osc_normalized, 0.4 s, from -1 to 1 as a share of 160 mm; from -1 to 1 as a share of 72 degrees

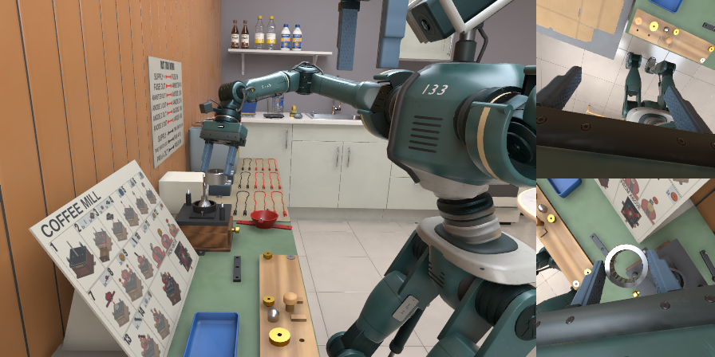R 511 -223 997, 23 39 -89, 86 -51 0, 55. L 350 261 1249, 0 0 -100, 0 -100 0, 110. Base. Camera 533 688 1224, -16 -95 -26, -99 16 3

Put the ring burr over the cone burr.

[0.149, -0.429, 0.106, 0.003, -0.001, -0.070, 0.18, 0.000, 0.000, 0.000, 0.000, 0.000, 0.000, -1.00, 0.000, 0.000, 0.000]
